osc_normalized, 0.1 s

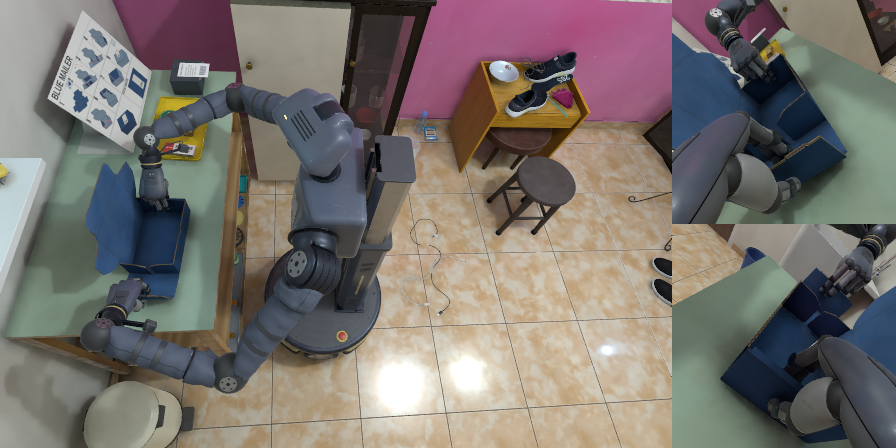R 544 -97 48, 0 9 -100, -11 99 9, 4, tips 16 35 124, 22 55 124, 7 53 123, -10 44 56, -22 41 50. L 539 218 69, 1 -21 -98, -2 98 -21, 11, tips 15 -32 124, 24 -55 126, 6 -60 125, -10 -40 66, -22 -39 60. Base. Camera 88 562 1184, -8 -47 -88, -100 1 8

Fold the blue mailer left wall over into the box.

[0.000, 0.000, 0.000, 0.000, 0.000, 0.000, 1.00, 0.000, 0.000, 0.000, 0.000, 0.000, 0.000, 0.000, 0.000, 0.000, 0.000, 0.000, 0.000, 0.000, 0.000, 0.000, 0.000, 0.000, 0.000, 0.000, 0.000, 0.000, 0.89, 0.005, -0.040, -0.013, -0.002, 0.005, -0.009, 0.001, 0.022, -0.010, 0.000, 0.000, 0.000, 0.000, 0.000, 0.000, 0.000, 0.000, 0.000]
